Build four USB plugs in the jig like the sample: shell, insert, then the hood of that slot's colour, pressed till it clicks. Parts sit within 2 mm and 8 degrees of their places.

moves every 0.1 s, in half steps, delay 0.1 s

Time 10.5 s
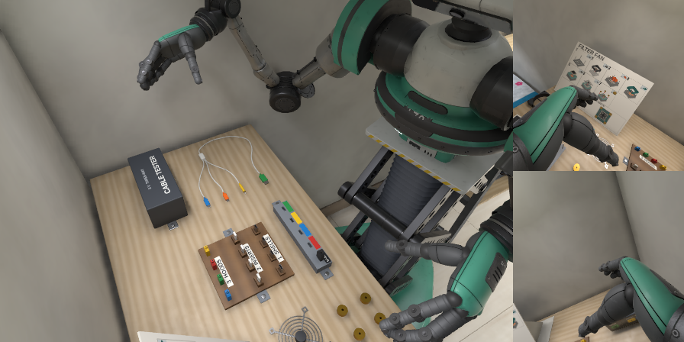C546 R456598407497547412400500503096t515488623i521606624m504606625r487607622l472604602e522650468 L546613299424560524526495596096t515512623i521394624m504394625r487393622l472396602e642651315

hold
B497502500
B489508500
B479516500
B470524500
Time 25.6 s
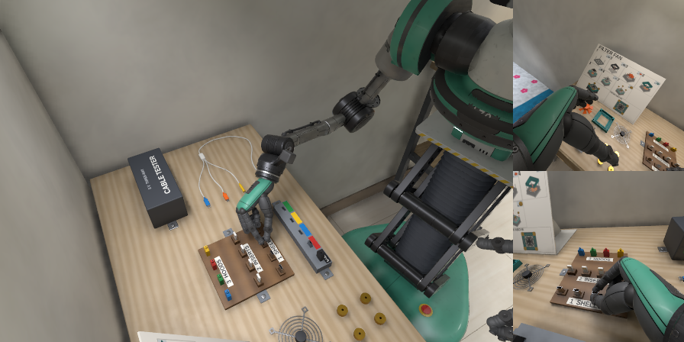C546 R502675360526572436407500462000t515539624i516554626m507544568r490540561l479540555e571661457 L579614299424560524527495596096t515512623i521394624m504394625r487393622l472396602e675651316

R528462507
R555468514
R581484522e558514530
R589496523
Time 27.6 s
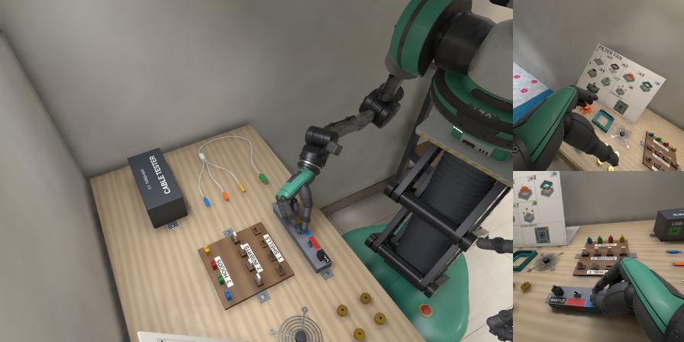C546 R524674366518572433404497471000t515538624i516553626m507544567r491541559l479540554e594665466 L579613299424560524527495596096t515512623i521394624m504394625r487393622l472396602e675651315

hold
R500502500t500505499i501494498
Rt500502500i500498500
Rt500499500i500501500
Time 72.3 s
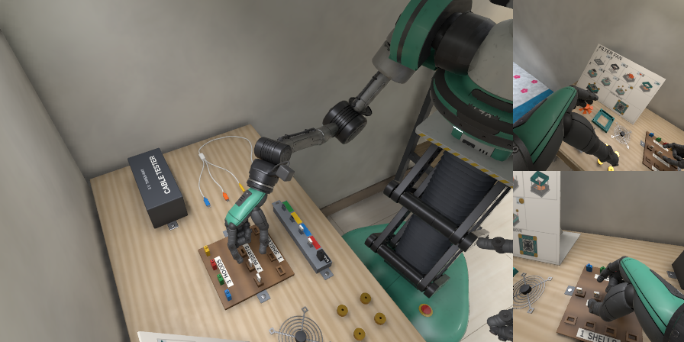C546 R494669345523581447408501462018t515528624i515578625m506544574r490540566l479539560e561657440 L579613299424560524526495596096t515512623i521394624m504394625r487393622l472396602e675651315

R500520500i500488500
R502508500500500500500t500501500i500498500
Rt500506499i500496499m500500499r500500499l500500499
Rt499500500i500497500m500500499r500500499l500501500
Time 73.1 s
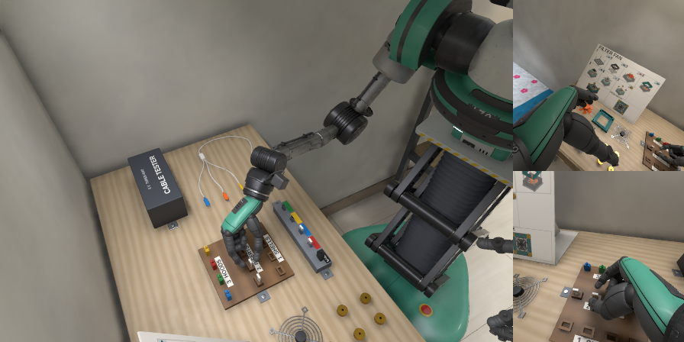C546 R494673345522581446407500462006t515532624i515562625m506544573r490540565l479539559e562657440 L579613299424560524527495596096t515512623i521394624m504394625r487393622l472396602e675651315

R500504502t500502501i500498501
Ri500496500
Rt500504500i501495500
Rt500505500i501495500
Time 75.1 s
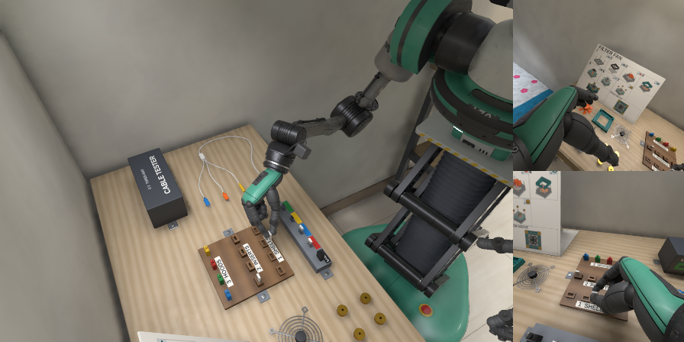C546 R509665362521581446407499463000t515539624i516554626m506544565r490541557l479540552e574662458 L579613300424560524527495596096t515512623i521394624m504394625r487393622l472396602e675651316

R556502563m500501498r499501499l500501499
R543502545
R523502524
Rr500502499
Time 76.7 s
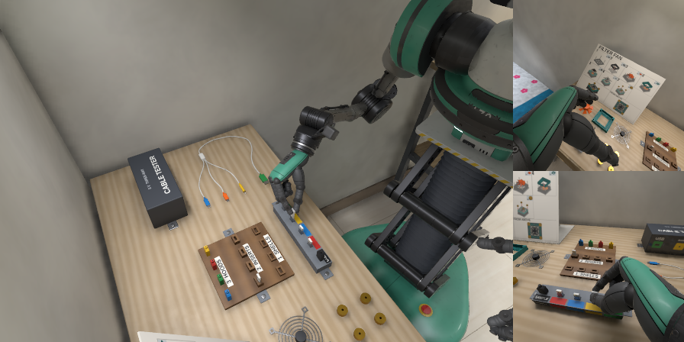C546 R520668375516581443406495467000t516539624i516554626m506545563r490543556l478541551e588663469 L579613299424560524527495596096t515512623i521394624m504394625r487393622l472396602e675651315

Rt501513496i502488495m500500501r500500501
R500504500t503525489i505475487m500500502r500499502l500500501
R500506500t505538478i508463476r500499501
R502508500t506541475i509462473m499500500
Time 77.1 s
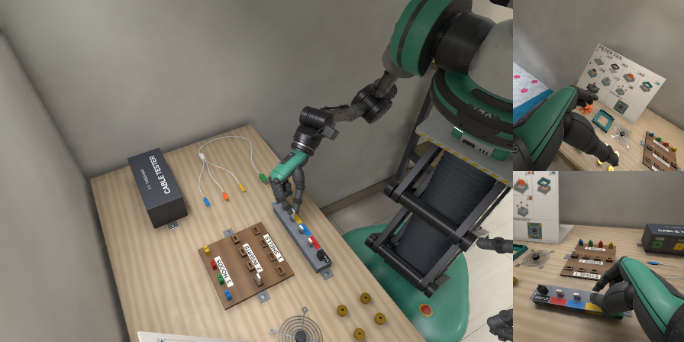C546 R520668375516581443406495467000t516540624i517553625m506545564r490542557l478541552e588663469 L579613299424560524527495596096t515512623i521394624m504394625r487393622l472396602e675651315

R502510500i509461473m500500499r500501499l500500499
R502510500t506539476
R500510500
R500512500
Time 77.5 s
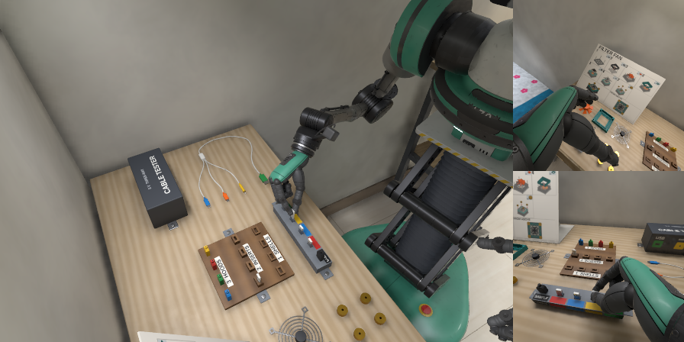C546 R520669375515580443406495467000t515541623i517554625m506545564r490543557l478541551e589663470 L579613299424560524527495596096t515512623i521394624m504394625r487393622l472396602e675651316

R502514500
R502516500
R502516500
R502516500
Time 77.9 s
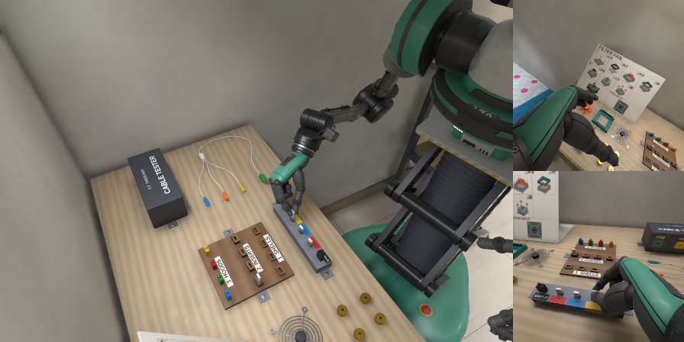C546 R520669375515580442406494467000t516542623i517554625m506545564r490543556l478541551e589663470 L580613300424560524527495596096t515512623i521394624m504394625r487393622l472396602e675651316

R502516500t505537478i509459472m500500499r500500499
R502516500
hold
hold
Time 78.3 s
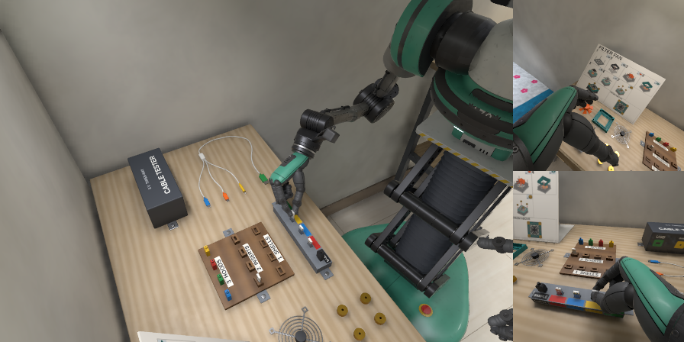C546 R520670375515580442406494468000t516542623i517554625m507545563r490543556l478541551e590663470 L580613300424560524527495596096t515512623i521394624m504394625r487393622l472396602e675651316

R502518500t506538476i510458469
R504520499t506539475i510457468
R504520501t506540475
R504522501t505539475
R502522500t505536477i511454466
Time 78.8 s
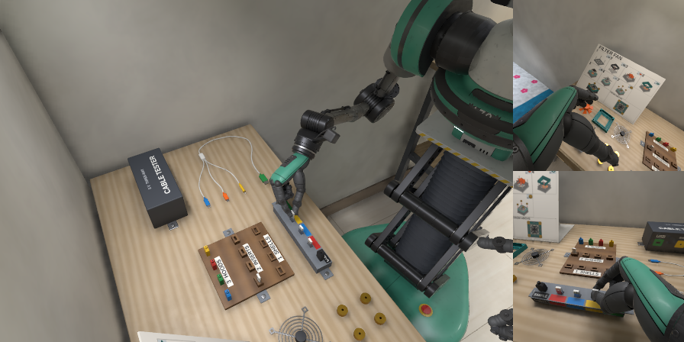C546 R520671375515580442406494468000t517545622i516557626m507545563r490543556l478541551e590663470 L580613300424560524527495596096t515512623i521394624m504394625r487393622l472396602e675651316

R502520500t503532479i511451464
R500516500t501528483i512449463
R500518500
R500520500t500527484
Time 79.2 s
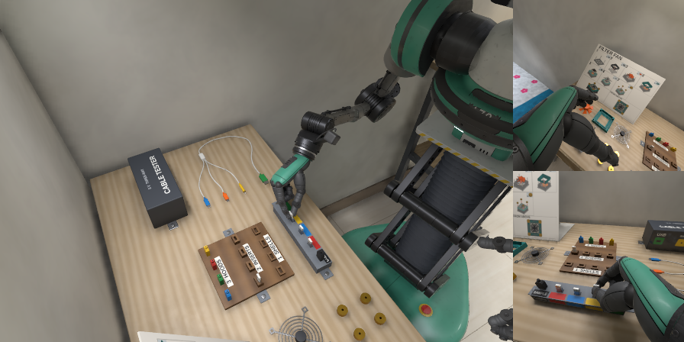C546 R521672375515580442406494467000t519550620i516560626m507545563r490543556l478541551e591663471 L580613300424560524527495596096t515512623i521394624m504394625r487393622l472396602e675651316

R500522500
R502524500
R502520500
R500514502
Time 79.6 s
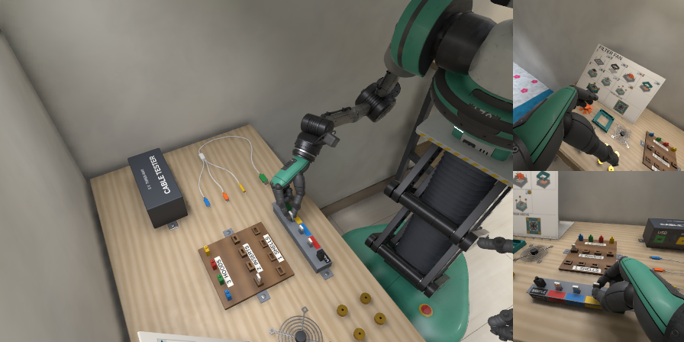C546 R521673375515580442406494467000t517549621i516559626m507545563r490543556l478541551e592663471 L579613299424560524527495596096t515512623i521394624m504394625r487393622l472396602e675651315

R500516500
R500518502
R502520502t501528483i512449463
R502522502
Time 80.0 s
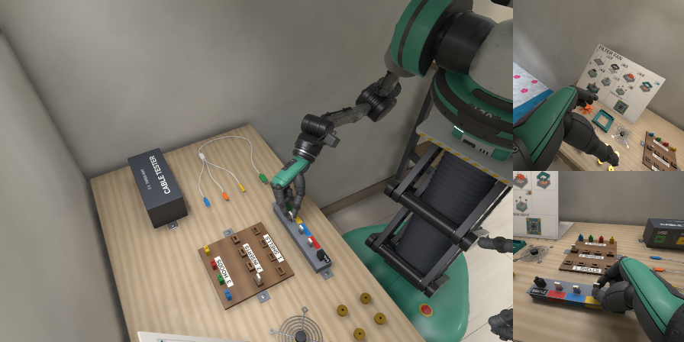C546 R521674375515580442406494467000t517549621i516559626m507545563r490543556l478541551e592663471 L580613300424560524527495596096t515512623i521394624m504394625r487393622l472396602e675651315

hold
Rt505533477i511453469
hold
hold
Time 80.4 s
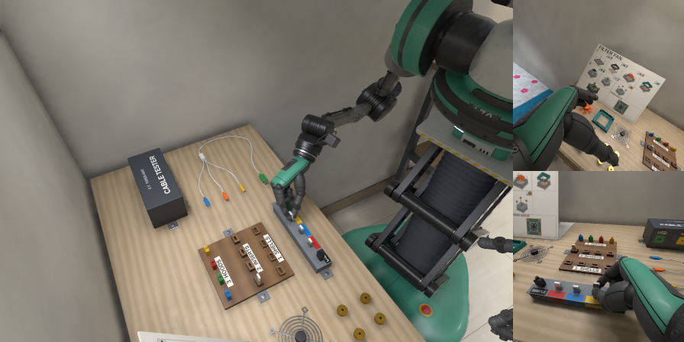C546 R521674375514580442406493468000t518549621i516559626m507545563r490543556l478541551e592663471 L580613300424560524527495596096t515512623i521394624m504394625r487393622l472396602e675651316

R502514500t501517490i505472488
R502508500t499499501i500499500
R502506500t499498501i500500499
Rt500498500i500501499
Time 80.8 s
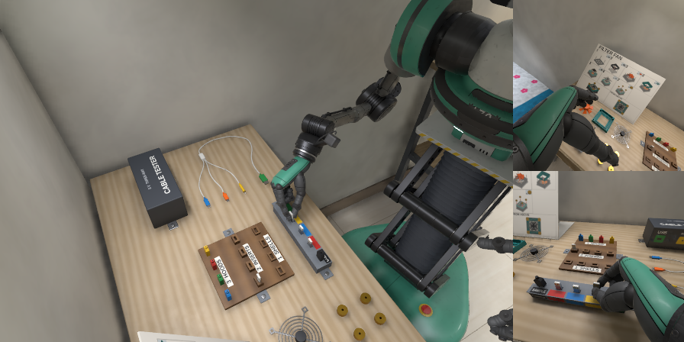C546 R521674375515580443406494467000t518548621i516562626m507545563r490543556l478541551e592663471 L579613299424560524527495596096t515512623i521394624m504394625r487393622l472396602e675651315

Rt499498499i500501499
R502504500502500500500t499498500i500501500
R505500493511496502500t498486502i499506500m500499504r500498504l501499503
R508498486519494505500t498475502i500513499r500499504
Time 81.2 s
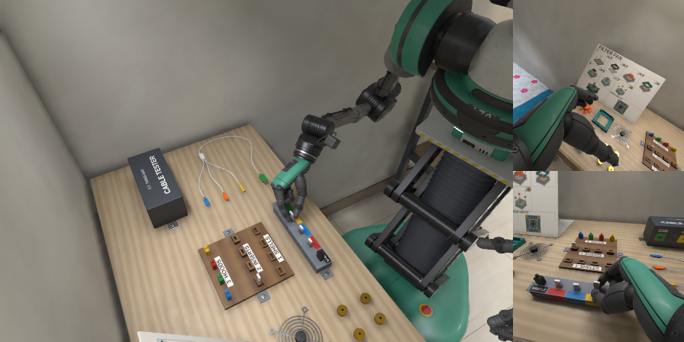C546 R522674375515582445406495466000t517543622i516564626m507544564r490542557l478541551e591663470 L579613300424560524527495596096t515512623i521394624m504394625r487393622l472396602e675651315

R507496482524492508500t498473502i500520498m500498505r500498507l501498506
R507496484526492508500t499477501i500519499m500500506
R508496486528492509500t500484501i500512500m500500506r500501503l500500503
R508496486530490509500t500491501i500503501m500501505r500500502l500500502
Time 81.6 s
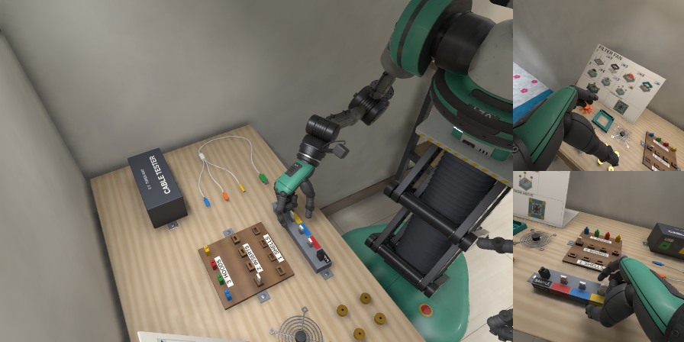C546 R523674372513592462408497461038t515512624i515586625m507543571r490541563l479539557e584663466 L579613299424560524526495596096t515512623i521394624m504394625r487393622l472396602e675651315

R506496489530490509500r500500502l500500502
R504496491530490509500
R501498496519494507500m499500502r500499501
Rm500500501
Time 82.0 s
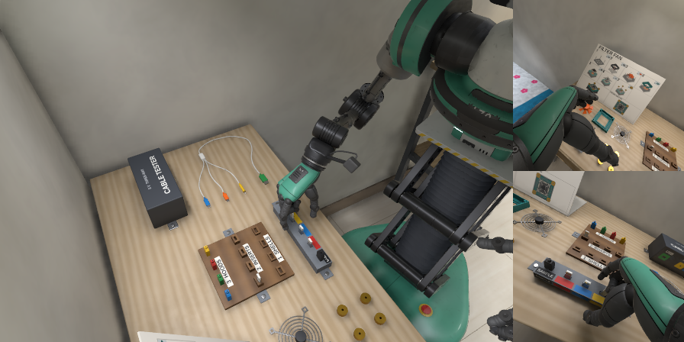C546 R524674371509598481411500455042t515508625i515586625m506544574r490541565l478539559e577662462 L579613299424560524526495596096t515512623i521394624m504394625r487393622l472396602e675651315

hold
hold
R504502501t500495500i500504500
R507504503t500490500i500510500
R507508503
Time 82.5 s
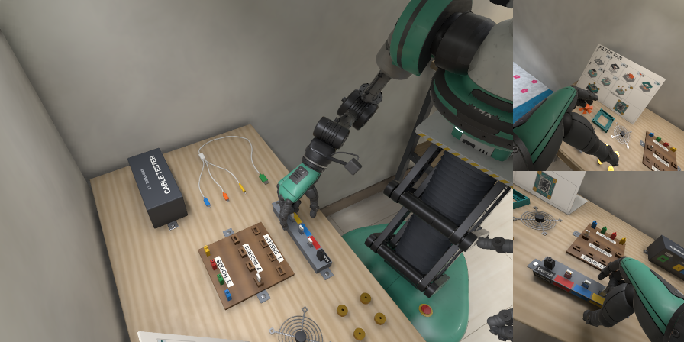C546 R524674372509598482411500455045t515506625i515588625m507544575r490540566l478539559e576662462 L579613299424560524527495596096t515512623i521394624m504394625r487393622l472396602e675651315

R504510501i500505500
R504516501
R504520501m499500501
R504526501
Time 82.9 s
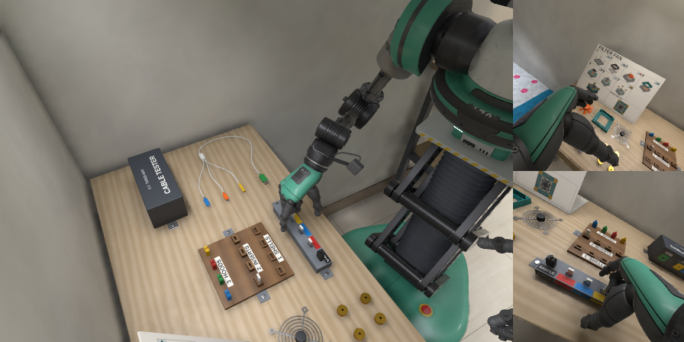C546 R525675372508598481411498455056t515498625i515596626m507544572r490540566l478539559e577662463 L580613300424560524527495596096t515512623i521394624m504394625r487393622l472396602e675651316

R502530502
R502534502
R502540502m500500505
R502544502m500500506
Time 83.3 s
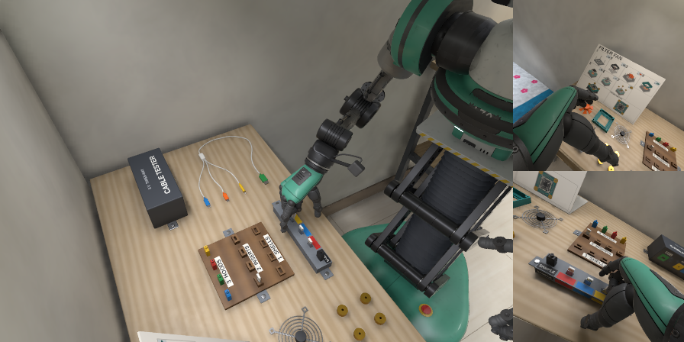C546 R525676372507598481411497455056t515498625i515596626m506544570r490540566l478539559e578662463 L580613300424560524527495596096t515512623i521394624m504394625r487393622l472396602e675651316

R505542503m500500507
R505534503m501500507
R505534503m501500508
Rm500500508
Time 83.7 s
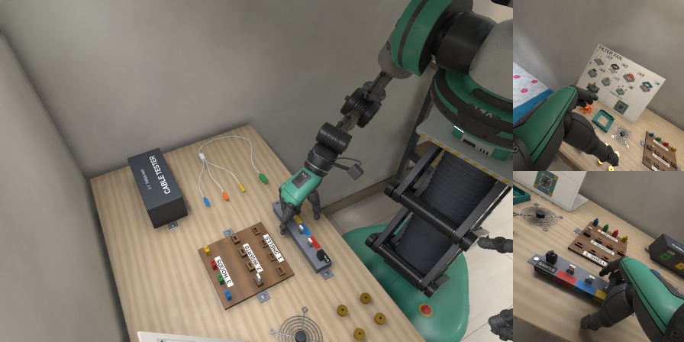C546 R525678372506598481411497455056t515498625i515596626m506544571r490540566l478539559e578662464 L580613300424560524527495596096t515512623i521394624m504394625r487393622l472396602e675651316

Rm500501508
R505532503t500501500i500498500m499500506
R502516502t500507500i500492500m500500504
R498496500t500510500i500489500
R491468496t500510500i500489500
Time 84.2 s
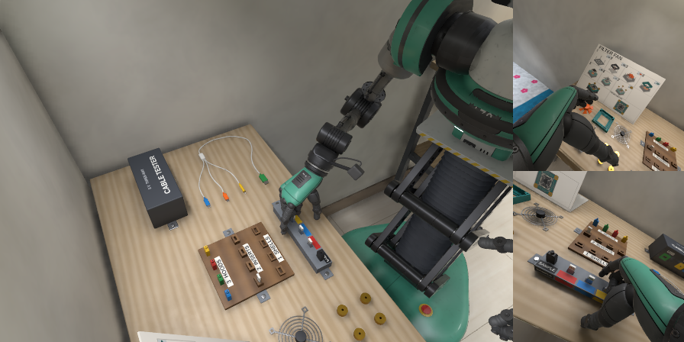C546 R525677372507598482411498455049t515503625i515590626m506543572r490540566l478539559e577663463 L580613300424560524527495596096t515512623i521394624m504394625r487393622l472396602e675651315

R484442489t500509500i500489500
R473436472493502495500t500509500i500489500
R461450454489502494500t500508500i500488500
R450474436480504491500t500509500i500488500
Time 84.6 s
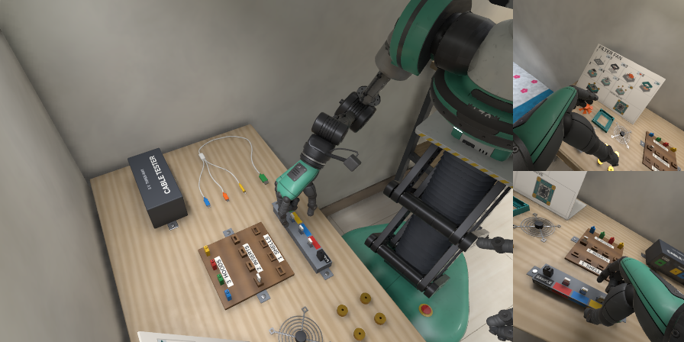C546 R520667368510597479410500455030t515514625i515576626m507543575r490540566l478539559e570661453 L579613300424560524526495596096t515512623i521394624m504394625r487393622l472396602e675651315

R444492427474506489500t500509500i500489500
R441502423471506487500t500511500i500494500
R441506423472506489500t500502499i500497499e481488449
R444510425471508487500t500506498i501493498m500500498r500500499l501500499e470482467
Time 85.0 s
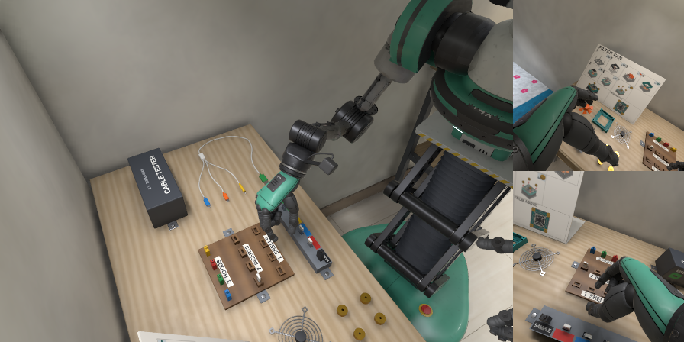C546 R510665354517592464409500458015t515524625i515564626m507543575r490540566l478539559e567660444 L579613299424560524526495596096t515512623i521394624m504394625r487393622l472396602e675651315

R447512430469508487500t500503500i500499500m499500500r500500501l501500500e472482470
R458522445478506492500r500500501e485488474
R473532462t499503501l500500501e489492484
R489532482t500503499i500497499m500500499r500500499e493496497
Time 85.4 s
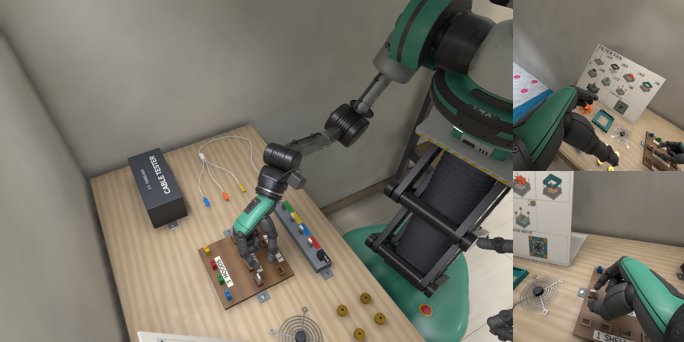C546 R499668338523581447408501462009t515529625i516562625m506543574r490540566l479539559e561656436 L579613299424560524526495596096t515512623i521394624m504394625r487393622l472396602e675651315

R495528497t500502500i499500500m500501500r499500500
R500518500i500501500
hold
hold
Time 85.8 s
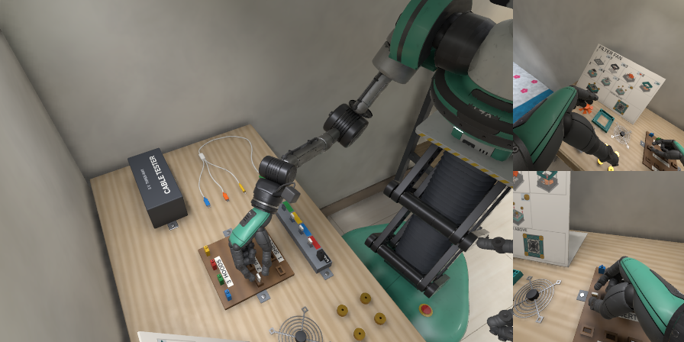C546 R498673336522581446407500462007t515531625i516562625m506544574r490540566l479539560e561656436 L579613300424560524527495596096t515512623i521394624m504394625r487393622l472396602e675651315

hold
Rt500504499i500498500
R500502500t500506499i500496500
Rt500505500
R500502500t500503500i500496500
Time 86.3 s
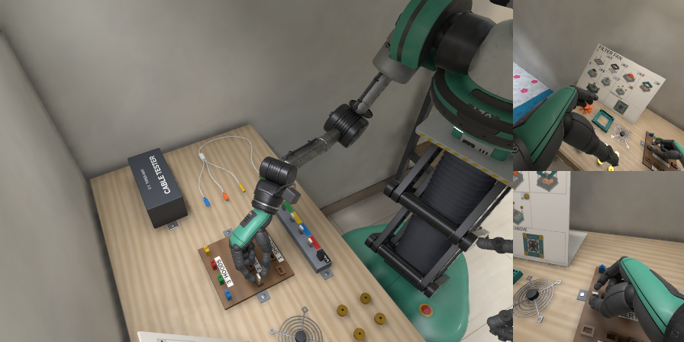C546 R498673336522581446407500462002t515535624i516560625m506544575r490540566l479539560e562657436 L579613299424560524527495596096t515512623i521394624m504394625r487393622l472396602e675651315

Rt500503500i500496500
Rt500504500i501496500
Ri501495500
Rt499500500i500498500
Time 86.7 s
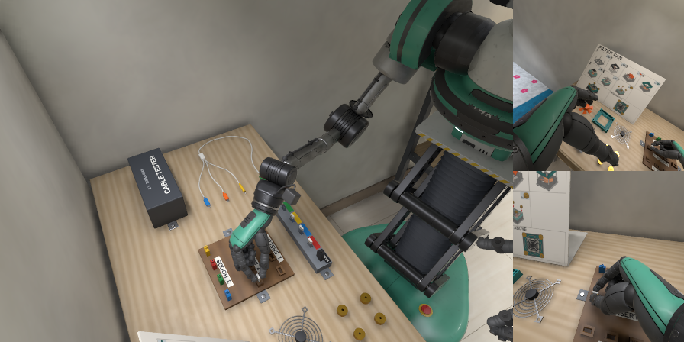C546 R498673336522581446407500462000t515539624i516556626m506544575r490540566l479539560e562657436 L579613299424560524527495596096t515512623i521394624m504394625r487393622l472396602e675651315

Rt500504498i500495498m500499499r500500499l500500499
Rt501508497i501492497m500500497r501500497l500500497
R500498500t501509497l501500497
R500490500m500500497r500500497
